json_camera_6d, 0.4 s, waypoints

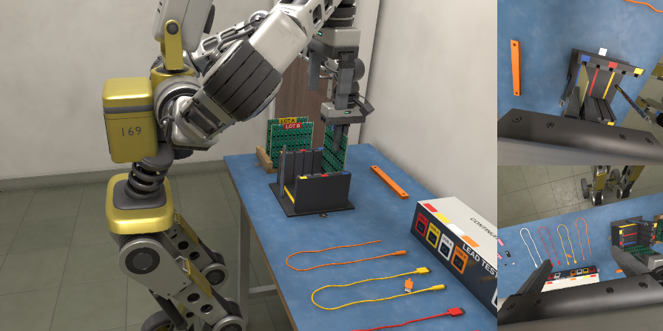R 144 -135 744, -2 89 45, -26 -44 86, 110. L 248 -53 1104, -2 89 46, -97 9 -22, 5. Base. Camera 617, 2 -89 -45
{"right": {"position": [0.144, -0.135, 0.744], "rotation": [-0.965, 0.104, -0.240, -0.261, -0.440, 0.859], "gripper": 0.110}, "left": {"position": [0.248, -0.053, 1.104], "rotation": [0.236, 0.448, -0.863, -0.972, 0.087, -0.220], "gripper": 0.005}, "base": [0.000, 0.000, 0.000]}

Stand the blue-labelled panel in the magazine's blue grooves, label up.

{"right": {"position": [0.144, -0.135, 0.744], "rotation": [-0.965, 0.104, -0.240, -0.261, -0.440, 0.859], "gripper": 0.110}, "left": {"position": [0.247, -0.012, 1.125], "rotation": [0.235, 0.449, -0.862, -0.972, 0.087, -0.219], "gripper": 0.000}, "base": [0.000, 0.000, 0.000]}
